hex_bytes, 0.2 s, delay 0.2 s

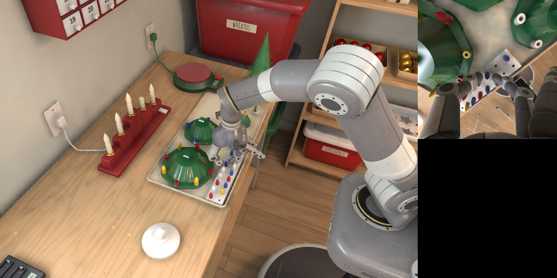R 88 849 723, 0 100 0, 95 0 32, 19, tips 0 -22 176, 30 124 158, 0 20 178, -30 124 157. Camera 896, 2 72 70, 100 -3 0

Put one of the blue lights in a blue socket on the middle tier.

800800800800800800E738008368018008008008007D0801800800800
